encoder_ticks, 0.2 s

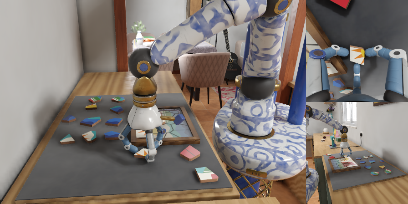R joints -8 34 -58 109 34 57 -44, 403 -254 16, 0 0 -100, 93 -36 0, 44, tips 0 -31 133, 26 15 132, -26 15 133. Torso joints 468. Base. Camera 941 0 407, -85 -37 -37, -39 92 0
1952,2431,1384,3286,2436,2699,1542,44,0,-31,133,26,15,132,-26,15,133,468,0,0,2048

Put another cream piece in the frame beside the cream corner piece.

1952,2431,1384,3286,2436,2699,1542,40,0,-28,133,22,13,132,-21,13,133,468,0,0,2048
